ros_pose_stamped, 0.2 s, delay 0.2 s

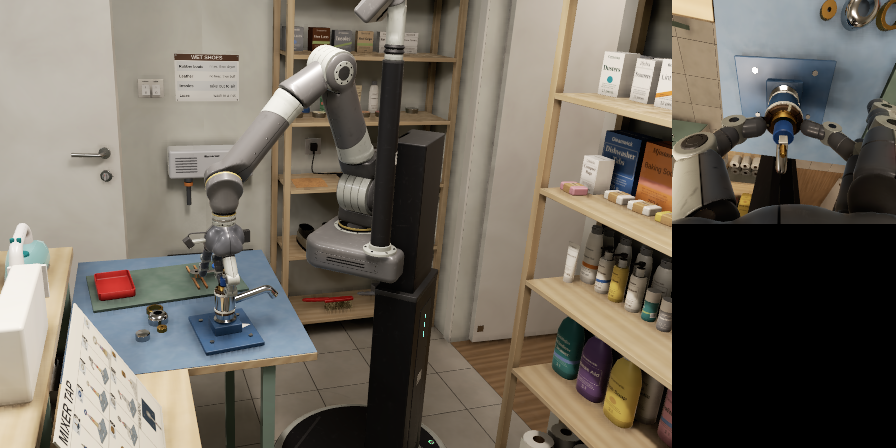R 265 399 129, 0 0 -100, 74 -67 -1, 42, tips 0 -34 159, 30 112 167, 0 31 161, -30 114 166. Base. Camera -563 1661 834, 37 -87 -33, -91 -40 5
pose: {position: {x: 0.2654, y: 0.3988, z: 0.1290}, orientation: {x: -0.913, y: -0.407, z: 0.001, w: 0.002}}
gripper: {position: 0.0418}
thumb: {thumb_x: 0.0000, thumb_y: -0.0341, thumb_z: 0.1585}
index: {index_x: 0.0303, index_y: 0.1120, index_z: 0.1671}
middle: {middle_x: 0.0000, middle_y: 0.0310, middle_z: 0.1606}
ring: {ring_x: -0.0303, ring_y: 0.1139, ring_z: 0.1658}
base: {forward: 0.0000, left: 0.0000, turn_left: 0.000}

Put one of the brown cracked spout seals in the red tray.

pose: {position: {x: 0.2655, y: 0.3990, z: 0.1782}, orientation: {x: -0.913, y: -0.407, z: 0.001, w: 0.002}}
gripper: {position: 0.0270}
thumb: {thumb_x: 0.0000, thumb_y: -0.0306, thumb_z: 0.1574}
index: {index_x: 0.0303, index_y: 0.1090, index_z: 0.1690}
middle: {middle_x: 0.0000, middle_y: 0.0260, middle_z: 0.1586}
ring: {ring_x: -0.0303, ring_y: 0.1104, ring_z: 0.1683}
base: {forward: -0.0001, left: 0.0000, turn_left: 0.000}
